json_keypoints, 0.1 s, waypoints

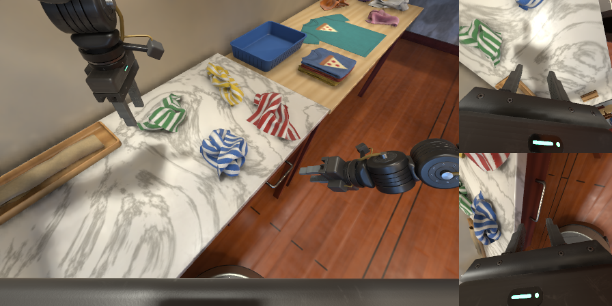R 436 -239 841, 39 52 -76, -15 -77 -62, 42. L 474 215 1063, 0 0 -100, -100 1 0, 51. Base. Head 0 54. Camera 123 0 1392, 58 0 -81, 0 -100 0
{"right": {"points": [389.3, -302.2, 931.4, 441.0, -215.2, 859.8, 431.7, -263.3, 821.6]}, "left": {"points": [473.7, 215.2, 1182.8, 438.1, 215.4, 1062.9, 508.9, 214.5, 1062.8]}, "base": [0.0, 0.0, 0.000], "head": [0.001, 0.950]}

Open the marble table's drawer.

{"right": {"points": [387.4, -305.5, 890.1, 451.4, -214.7, 835.1, 436.2, -253.2, 788.9]}, "left": {"points": [474.5, 214.9, 1183.2, 438.9, 215.1, 1063.2, 509.7, 214.3, 1063.1]}, "head": [0.004, 0.950]}
